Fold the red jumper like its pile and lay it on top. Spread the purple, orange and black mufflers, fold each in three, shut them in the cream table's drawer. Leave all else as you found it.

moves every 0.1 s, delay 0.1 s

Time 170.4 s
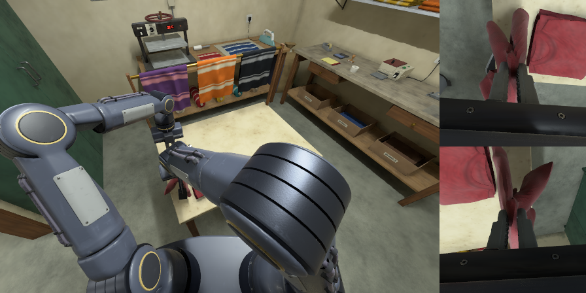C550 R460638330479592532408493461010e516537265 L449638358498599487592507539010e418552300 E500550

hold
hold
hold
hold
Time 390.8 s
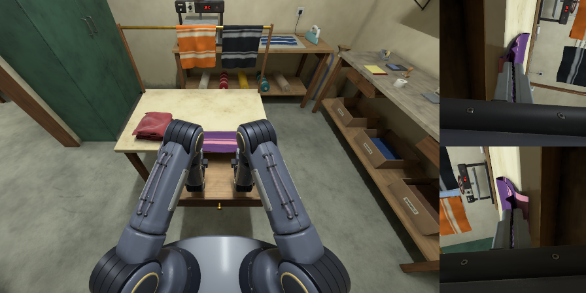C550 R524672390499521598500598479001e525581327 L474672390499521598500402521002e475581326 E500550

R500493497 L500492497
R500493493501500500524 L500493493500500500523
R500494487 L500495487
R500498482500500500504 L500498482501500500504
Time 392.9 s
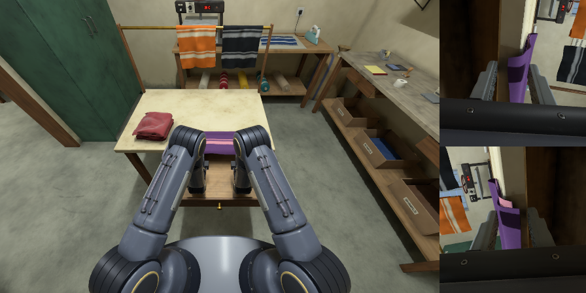C550 R525677392499517598500598483037e523589329 L474677392499517599500401517038e476589328 E500550

R500492499 L500492500
R500492498500500500493 L500492499500500500492
R500492497 L500492497
R500493496500500500496 L500493496500500500493
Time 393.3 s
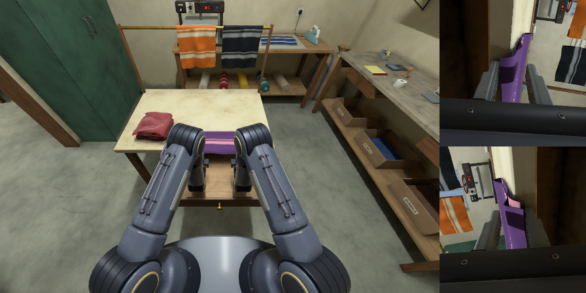C550 R525674392499517598500598483030e524586328 L474674392499517599500401517030e476586327 E500550

R500494496 L500494496
R500496497500500500496 L500495496500500500496
R500498500 L500498500
R500500503500500500492 L500500503500500500492
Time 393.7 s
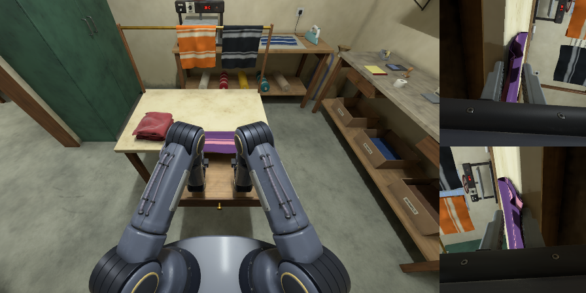C550 R525673392499518598500598482022e524584327 L474672391499517599500401517022e476584327 E500550

R500502502 L500503502
R500504500501500500486e503506503 L500504500500500500493
R500505498 L500505498500500500493
R500506498500500500500 L500505498500500500494
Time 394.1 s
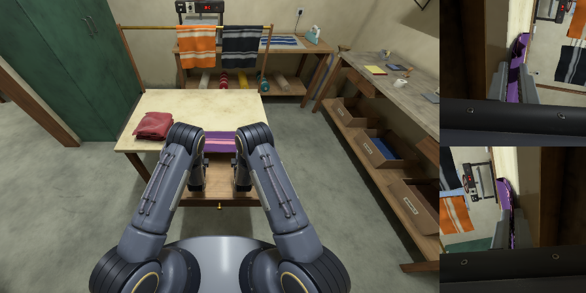C550 R525674392499517599500599483003e524586328 L474674392499517598500402517012e476586327 E500550

L500503499500500500494
L500501499500500500494
hold
hold
L500495500500500499512
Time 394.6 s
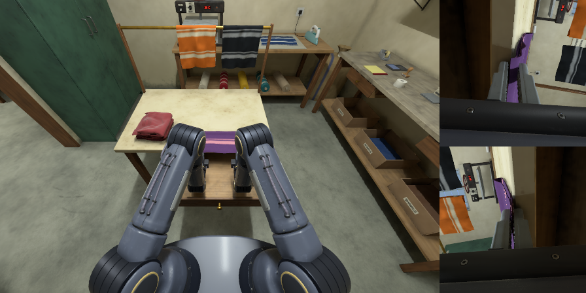C550 R525675392499517599500599483003e524587329 L474675392499517599500401517011e476587328 E500550

L500492501
L500493501
L500496500
L500497498
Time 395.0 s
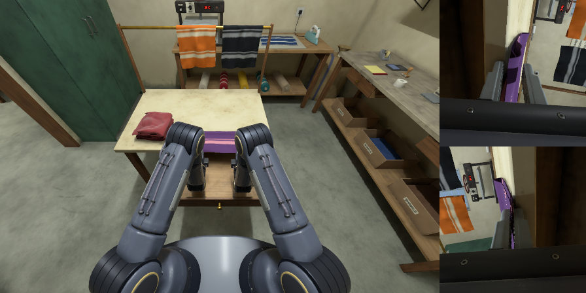C550 R525675392499517599500599483003e524587329 L474673392499517598499402517023e476585327 E500550

L500496496500500500496
L500497495
L500498495500500500489
L500501496
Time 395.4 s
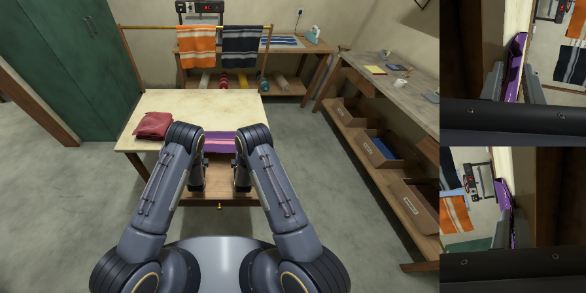C550 R525675392499517599500599483003e524587329 L474672391499518598499402518023e476584327 E500550

L500503496501500500476
L500505497
L500505498
hold
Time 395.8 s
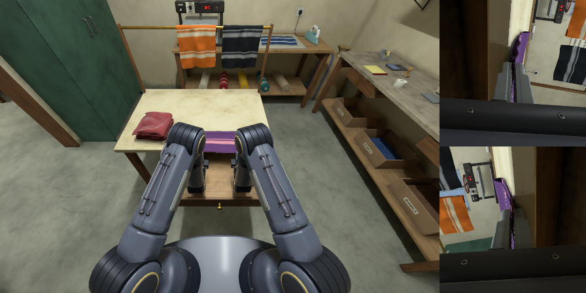C550 R525675392499517599500599483003e524587329 L474674390499517599499401517003e477586327 E500550

hold
hold
R500495499498500500500 L500493501498500500500
R500488499497500500500 L500486502497500500500
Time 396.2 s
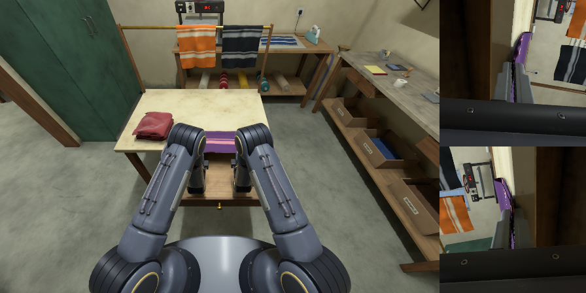C550 R525674392499518598500598482003e524586328 L474673390499518598499402518003e476585327 E500550

R500479500496500500500 L500478502496500501500
R500473500495500500500 L500474502496500501500
R500471499495500500500 L499471502495500500500
R500471499495500500500 L500471501495500500500e487466485
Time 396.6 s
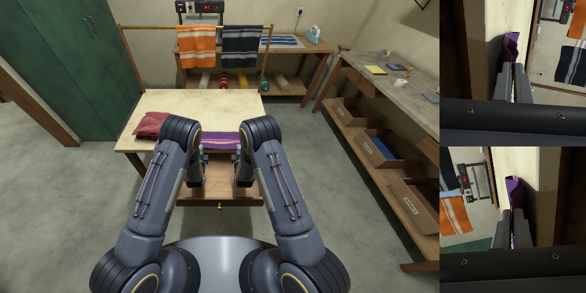C550 R524664392499524597500597476003e527572323 L474663391499524597500403524003e474572322 E500550

R500471498494500500500 L500471500495500500500
R500472497494500500500 L500471499494500500500
R500471496494500500500 L500470496493500500500
R500470495493500500500 L499469495493500500500
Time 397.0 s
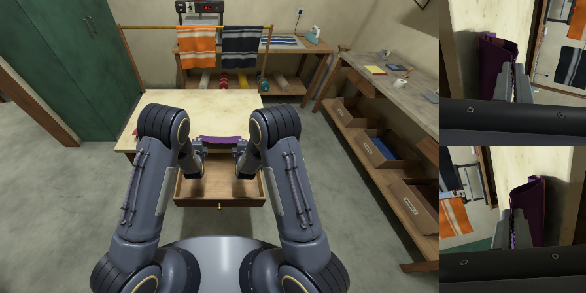C550 R525652391499533595500595467003e531558314 L474651391500533595499405533003e468557312 E500550

R500473493493500500500 L499472494494500500500
R501476492493500500500 L500475493493499500500
R500484489490500500500 L500483489491499500500
R500495487488500500500 L500493487489500500500
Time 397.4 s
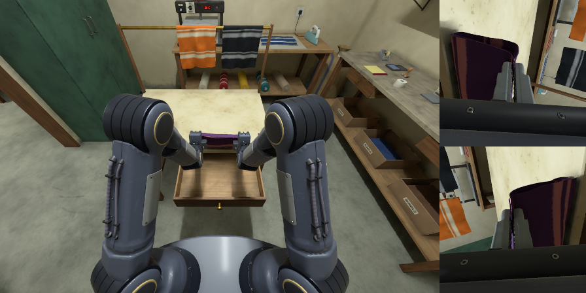C550 R525643388499544590501590456003e536547303 L474641388499543590499410543003e465546301 E500550

R500513491489501500500e503498498 L500511491489500500500
R500529496491501500500e499511513 L500528496490500500500
R500535500492500500500e496517519 L500535499491500500500
R500531500493499500500e496516518 L500532500492500500500
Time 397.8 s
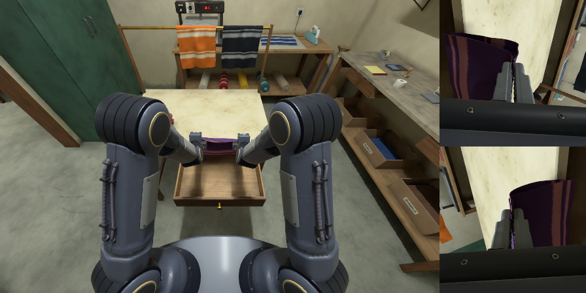C550 R525652386500556583501583444003e536548305 L474650386499556583499417556003e465547303 E500550

R500529499493500501500 L500530499493500500500
R500529499494500501500 L500530499494500500500
R500523500495500500500 L500523500496500500500
R500516499 L500516500497500500500
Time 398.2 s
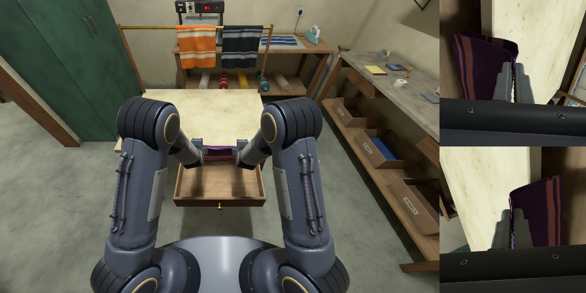C550 R525665386499563577500577437003e534555312 L474663386499563578499422563003e467554310 E500550

R500507499499500500500 L500507499498500500500
hold
L500499499
hold
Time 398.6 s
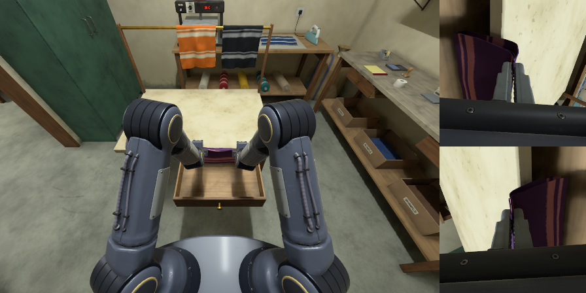C550 R525667386499564577500577436003e534556313 L474665386499564577499423564003e467555311 E500550

hold
hold
hold
hold
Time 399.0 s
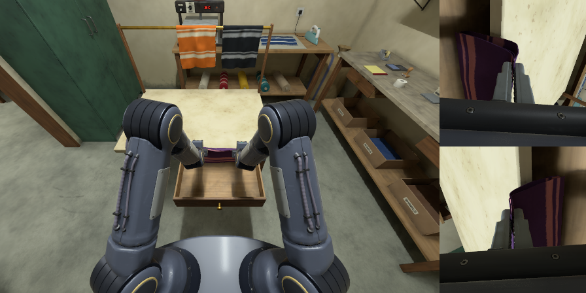C550 R525667386499564577500577436003e534556313 L474665386499564577499423564003e467555311 E500550

hold
R500505499497500500500 L500506498497500500500
R500511497493500500500 L500512496493500500500
R500514490490500500500 L500514490490500500500
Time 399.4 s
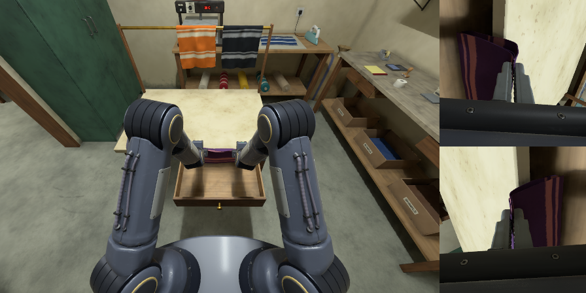C550 R525669386499568574500574432003e533557314 L474667386499568574499426568003e468556312 E500550

R500512482488500500500 L500512481487500500500
R500510476487500500500 L500510475486500500500
R500510474486500500500 L500510473486500500500
R500513474487500500500 L499514473487500500500
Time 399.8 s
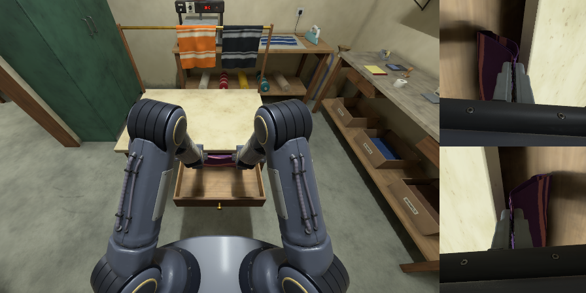C550 R525674377499580560501560420003e530555311 L474673376500581559499441581003e471554309 E500550

R500515476488500500500 L499517475487500500500
R500518478488500500500 L500519477487500500500
R500519479487500500500 L501521478487500500500
R500520480487500500500 L500522479488500500500
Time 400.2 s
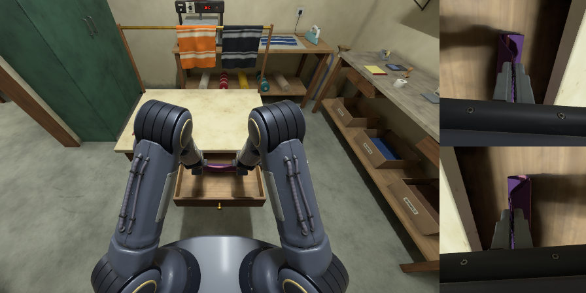C550 R525682368499590545501545410003e527557311 L475681367500590543499457590003e474556310 E500550

R500521480488500500500 L499522480488500500500
R500521480488500500500 L500522480488500500500
R500521481488500500500 L500521481488500500500
R500521482489500500500 L500522481489500500500
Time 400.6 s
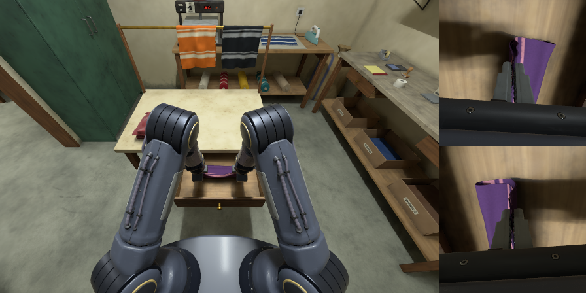C550 R525691360500596528501528404003e524562314 L475690358500596527499473596003e476561313 E500550

R500521483489500500500 L500522482490500500500e507517510
R500522484489500500500 L500523483490500500500
R500521485491500500500e493518509 L500521484491501500500
R500517488493500500500e494515508 L500517487493501500500
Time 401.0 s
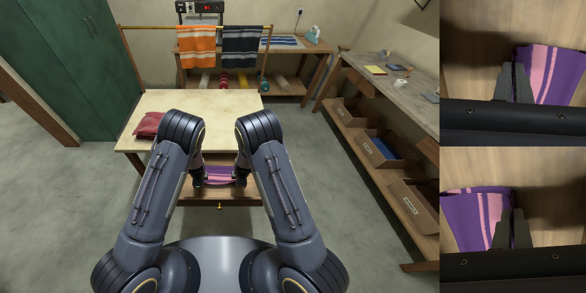C550 R525699354500599515501515401003e522567317 L475699352500599514499486599003e478566317 E500550

R500511491495500500500e497511506 L500512490496500500500
R500505496e499506503 L500506495
hold
R500499499
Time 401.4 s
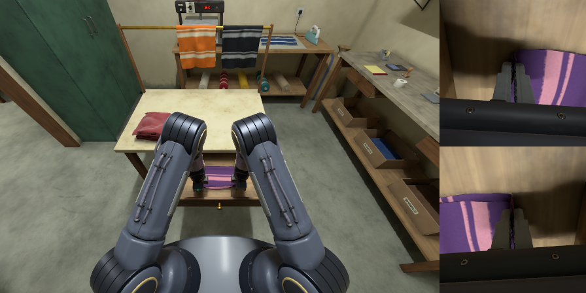C550 R525704351500600509501509400003e521571320 L475703349500600509499491600004e479570319 E500550

hold
hold
R500499498498500500511 L500500499498500500510
R500498497496500500527 L500499497496500500526
R500497496494500500500 L500498495494500500500
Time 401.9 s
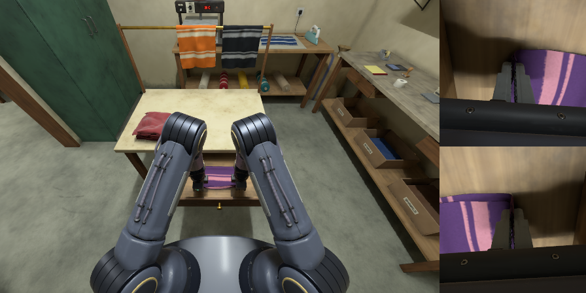C550 R525703351500600506501506400003e520571319 L475703349500600506499494600008e479571319 E500550

R500496494494500500500 L500497493494500500500
R500495491496500500500 L500495491496500500500
R500495489 L500494490
R500495488 L500494489
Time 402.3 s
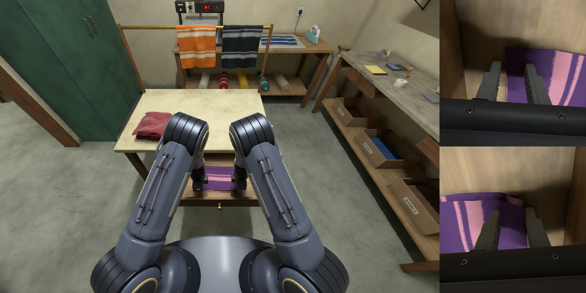C550 R525702347500600500501500400030e519570318 L475701345501600500499500600030e480569318 E500550

R500493489 L500493489
R500484492 L500485492
R500473497 L500474496
R500461502503500500500e497472477 L500460503503500500500e503472475
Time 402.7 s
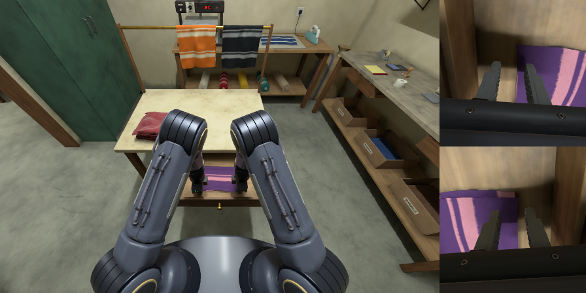C550 R525695344500600500501500400030e520564314 L475695342501600500499500600030e480563314 E500550

R500453508506500500500e498468470 L500452509506500500500e503467469
R500449516509500500500e500468468 L500448516509500500500
R500450523511500500500e502473470 L500450522511500500500
R500455527512500500500 L500455527513500500500
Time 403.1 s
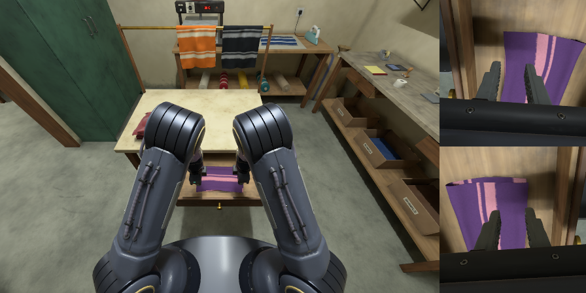C550 R525674351499599513501513401030e520551301 L475674349501599513499487599030e480550300 E500550

R500462526512500500500 L500463526512500500500
R500476517509500499500 L500476517508500500500
R500492505
R500500500
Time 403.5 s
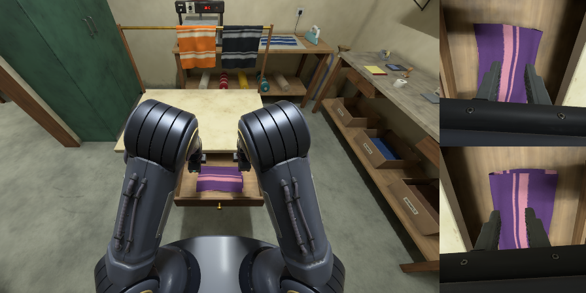C550 R525664359500597524501524403030e521546295 L475664357501597524499476597030e478545294 E500550

L500500500
hold
hold
R500497499 L500497499
R500491499e501492501 L500492499e503493499
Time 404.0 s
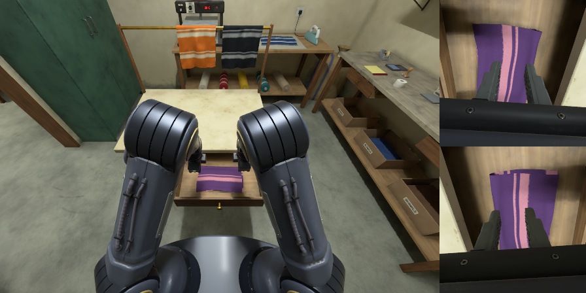C550 R525664359500597524501524403030e521546295 L474664357501597524499476597030e478545294 E500550

R500483499e500484501 L500484499e503485500
R500477499e500478500 L500477499e501478499
R500474499e500478498 L500474499e500477497
R500475499e500479498 L500475499e500478498
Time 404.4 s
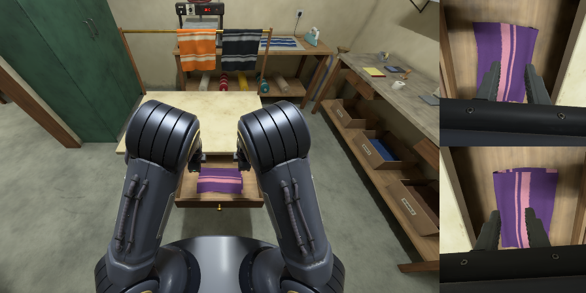C550 R525663359500597524501524403030e521544294 L474663357501597524499476597030e479544293 E500550

R500477499e500479500 L500476499e500478499
R500480499e500480502 L500479499e500480501
R501480499e500481502 L500480499e500480502
R500480499e500481502 L500481499e500481502
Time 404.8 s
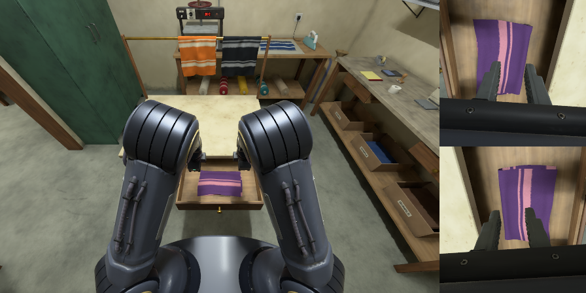C550 R525662359500597524501524403030e521544294 L475662357501597524499476597030e479544293 E500550

R500484499e499482505 L500484499e501482504
R500492499e499490505 L500492499e501489505
Re500497503 Le500497503
hold
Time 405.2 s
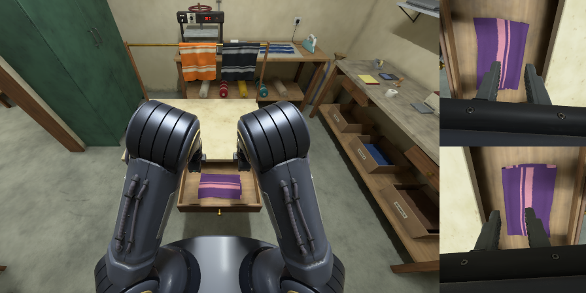C550 R525665358500597524501524403030e521546295 L474664357501597524499476597030e479546294 E500550

hold
hold
R500493506502502502500 L500494506503497499500
R500488513504506504500 L500488514505493497500
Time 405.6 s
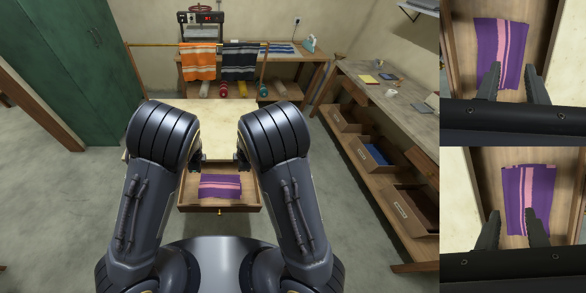C550 R525664359500597524500524403030e522546295 L475664357501597524499476597030e479545294 E500550

R500482520506509506500 L501482521506490494500
R500478525508512508500 L501478526508488492500
R501476527509513508500e506496498 L501476527509488492500
R501476526509513508500e503497498 L501476527509488492500
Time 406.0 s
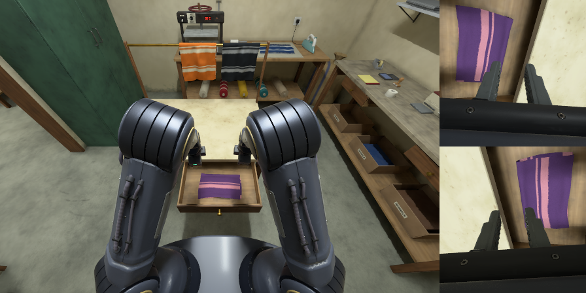C550 R525656368495594534484533407030e525544294 L475656366505594534482467593030e476543293 E500550

R500475526509512508500 L501475527509487492500
R500476525509512508500 L501476526509487493500
R501476525509513508500 L501475525508488493500
R501475524508513508500 L501475525509488492500
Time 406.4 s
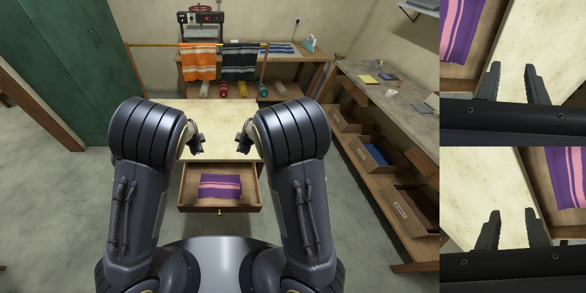C550 R525647379491588547463541417030e526543293 L475647378507588547461459582030e475543292 E500550

R500474524508512508500 L501475525509487492500
R500474524509512508500 L500474525509487492500
R500475522509513508500 L501474523509488492500
R500474522509513508500 L500474522509488492500
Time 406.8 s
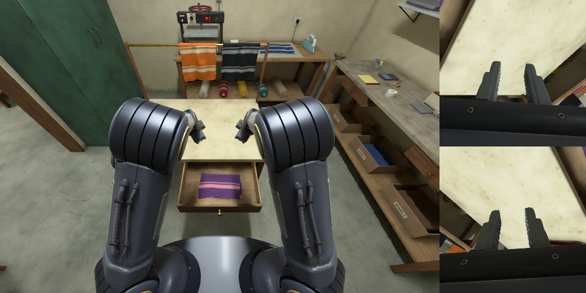C550 R525636390491581559443544431030e526542292 L475636389507580559442455568030e476542291 E500550

R500474521509512508500 L499475521509488492500
R500474521509511509500 L501474522509489491500e506503500
R500474520510509510500 L501474521510491490500e499501502
R500473520511508511500 L501474520510492489500e489498503
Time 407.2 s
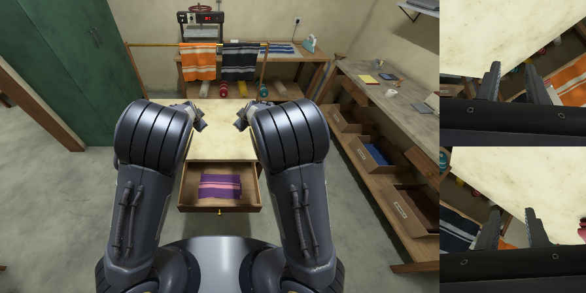C550 R525625400492571570427543447030e526542292 L475625399506571570426456551030e478543291 E500550

R500472520511507512500 L500472520511492489500e483496504
R499473520510507511500 L501472520511493489500e482496504
R500472519510507511500 L502472519511493488500e481497505
R499472519511507512500 L501472519511493488500
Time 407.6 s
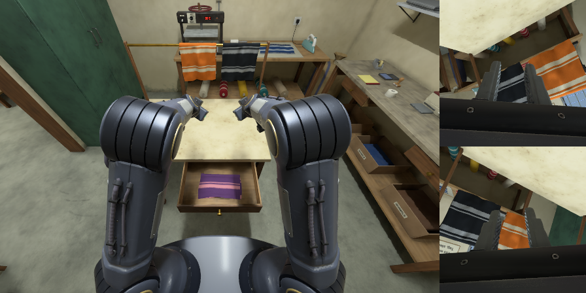C550 R524614409490559580415537462030e533541293 L475614408508558581414462535030e470541292 E500550

R499471518511507512500 L501471518511493488500
R499471518511507511500 L501471518511493488500
R499471517511507511500 L501471517511493488500
R499471516510508512500 L501471516510493489500
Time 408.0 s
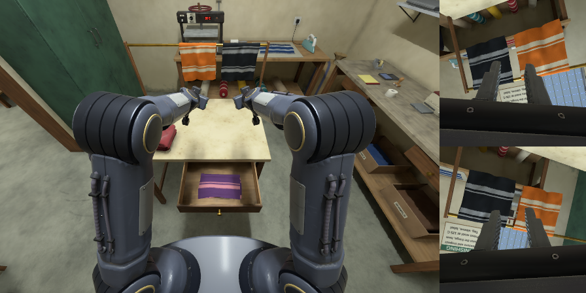C550 R524602417490543590406526477030e542540296 L476602416507543590406474520030e461541294 E500550

R499471516510508512500e519504510 L501471516510493489500
R499472515511507511500e518506511 L501472515511493489500
R501470516511507512500e512506511 L501471515511493488500
R498472514510506511500e504506509 L501472513510494489500
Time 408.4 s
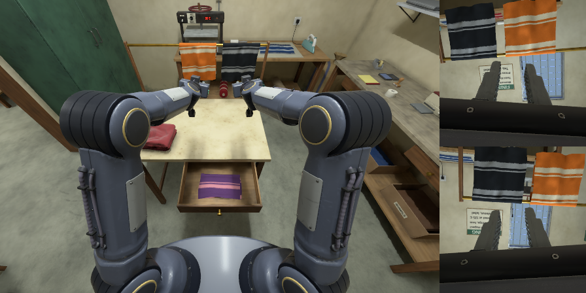C550 R524591424494528596401511491030e548542299 L476590423503528596401488507030e456542297 E500550

R499477510508506509500 L500477510508495491500
R500484506506504506500 L500484506506496494500
R499491502504502503500 L501491502504498497500
hold
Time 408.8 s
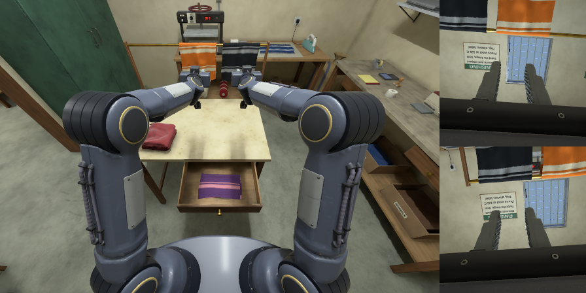C550 R524582428499518598400500499030e549544301 L476582428499517598400499499030e456543299 E500550

R500499499500500500500
hold
hold
hold
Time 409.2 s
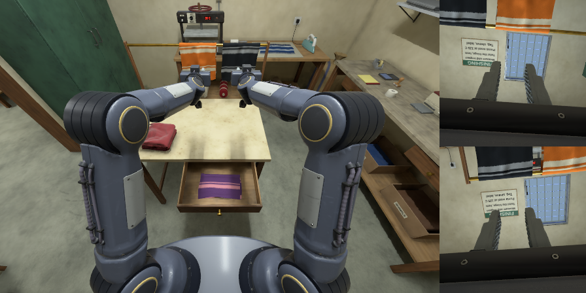C550 R524582429499517598400500499030e548544301 L476582428499517599400499499030e456543299 E500550

hold
hold
hold
L500499498
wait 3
B502501500
B509504500
B518507500
B528511500
